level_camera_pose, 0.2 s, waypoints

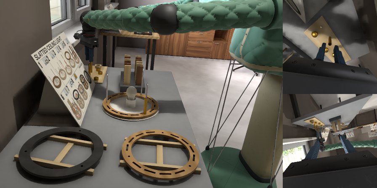R -42 286 1741, -8 42 -90, 100 -1 -10, 66. L -253 391 1301, 0 100 0, -68 0 73, 26. Camera 1259, 3 41 91, 100 -8 0
R489571685492542410600499490066 L437598575500600500432500573026

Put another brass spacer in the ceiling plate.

L437604575501600500432501573026
